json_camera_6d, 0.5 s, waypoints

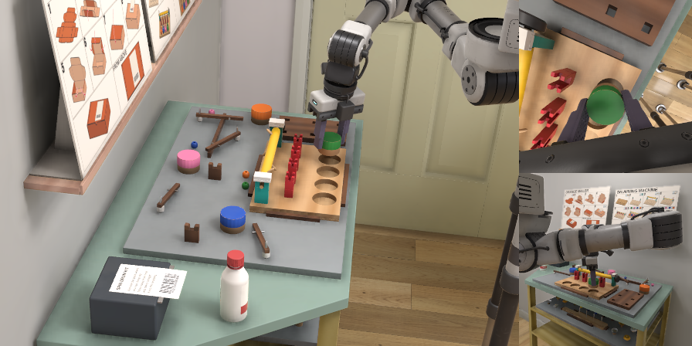R 153 -72 1883, -11 81 58, 88 -19 43, 46. Base. Camera 953, 4 -86 -50
{"arm": {"position": [0.153, -0.072, 1.883], "rotation": [-0.463, -0.553, 0.692, 0.880, -0.192, 0.435], "gripper": 0.046}, "base": [0.000, 0.000, 0.000]}

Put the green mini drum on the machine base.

{"arm": {"position": [0.156, -0.056, 1.895], "rotation": [-0.459, -0.555, 0.694, 0.882, -0.192, 0.430], "gripper": 0.041}, "base": [0.000, 0.000, 0.000]}
